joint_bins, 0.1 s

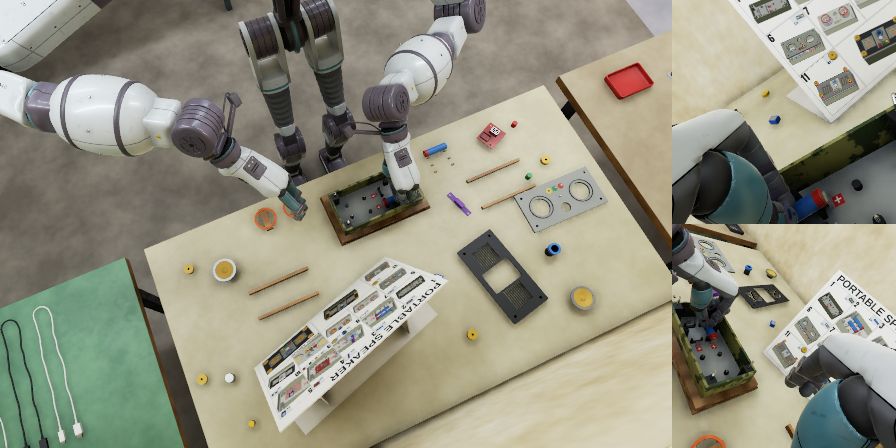R joints 38 77 -47 139 54 -55 29, 438 -236 192, -1 0 -100, 83 56 0, 119, tips 21 -14 152, 30 130 154, 6 130 155. L joints 21 30 -47 126 -4 -87 56, 509 56 49, 11 0 -99, -99 -5 -11, 0, tips 21 -51 154, 25 -66 155, 9 -54 88. Torso joints 568. Base. Camera 861 -262 1185, -29 12 -95, 41 91 -1

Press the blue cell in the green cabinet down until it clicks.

128 128 128 128 128 128 128 255 128 128 128 128 128 128 128 128 128 128 128 128 127 128 128 128 0 128 128 128 128 128 128 128 128 129 128 128 128 128
